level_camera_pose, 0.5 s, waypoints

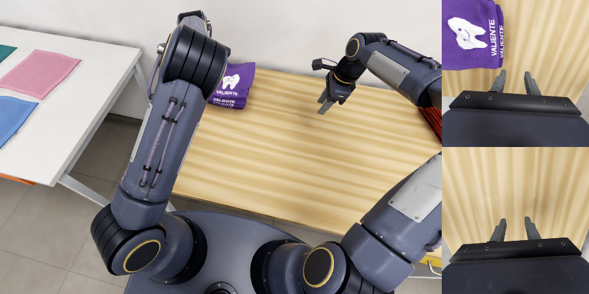R 345 564 488, -8 100 2, 21 0 98, 40. L -57 565 573, 9 100 -2, -21 0 -98, 39. Base. Head 12 60. Camera 1546, 0 87 50, 100 0 0
R586641372492600502521500598040 L486641393509600498479500402039 B500500500 E500500

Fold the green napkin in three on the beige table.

L486641393508600498479500402039 B476437499
